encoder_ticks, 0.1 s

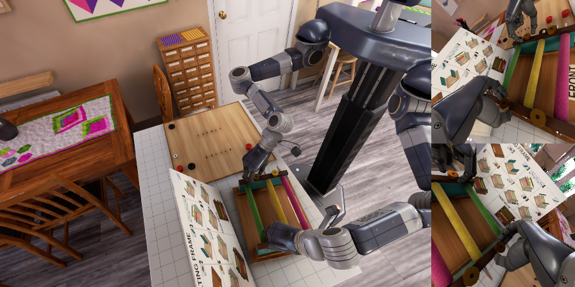R joints 13 77 -90 92 42 -80 75, 515 33 981, 0 -1 -100, 99 11 0, 32, tips 15 24 124, 24 70 125, 6 71 125, -10 40 66, -22 40 58. L joints 47 73 -73 59 97 -74 -58, 592 266 980, 0 1 -100, -45 89 1, 31, tips 15 -24 124, 24 -70 125, 6 -70 125, -10 -40 65, -22 -40 58. Torso joints 627. Base. Camera 805 379 1715, -25 -60 -76, -87 49 -10
2192,2929,1027,3089,2523,1136,2902,32,15,24,124,24,70,125,6,71,125,-10,40,66,-22,40,58,2586,2879,1216,2724,3153,1204,1389,31,15,-24,124,24,-70,125,6,-70,125,-10,-40,65,-22,-40,58,627,0,0,2048

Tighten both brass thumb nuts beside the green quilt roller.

2277,2939,1012,3102,2623,1324,2620,32,15,24,124,24,70,125,6,71,125,-10,40,65,-22,40,59,2655,2866,1166,2878,3013,1336,1735,31,16,-24,124,24,-69,125,6,-70,126,-10,-40,66,-21,-40,59,627,0,0,2048
